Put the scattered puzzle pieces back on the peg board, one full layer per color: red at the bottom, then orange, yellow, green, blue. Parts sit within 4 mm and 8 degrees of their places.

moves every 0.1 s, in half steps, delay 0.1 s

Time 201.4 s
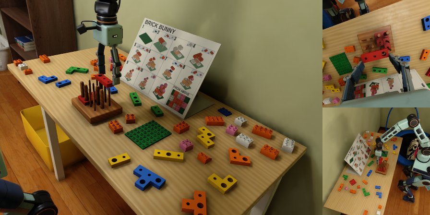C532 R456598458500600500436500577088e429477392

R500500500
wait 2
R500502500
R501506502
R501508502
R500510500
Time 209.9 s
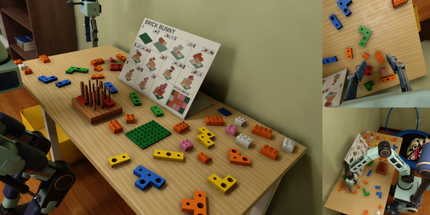C532 R420600553499600500446499584073e393479488

R555540486500534500500
R555540486502534499500
R551538488501532497500
R545534489499528498500
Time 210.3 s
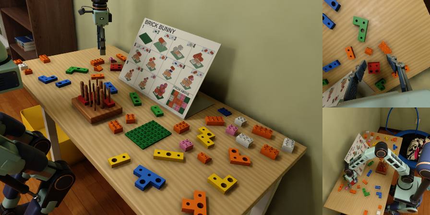C532 R433608550499600500470500595073e399484491

R533524492500520500500
R519514493502512499500
R510504497501506497500
R503502498
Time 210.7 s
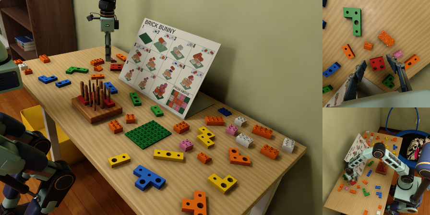C532 R440613548500600500486500599073e403488492

R501502502500502500500
hold
R500500500500500500500
hold
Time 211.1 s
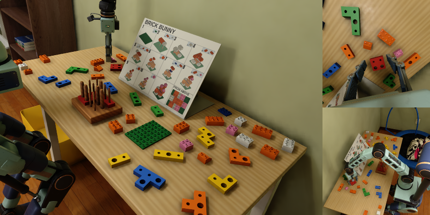C532 R441614548500600500487500599073e403488493

hold
R501504497
R501510497
R501524497
R500536500
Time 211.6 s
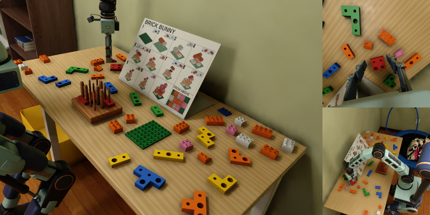C532 R441615548500600500487500599073e403488493

R500542500
R500538500500500500494
R500526500
R500514500
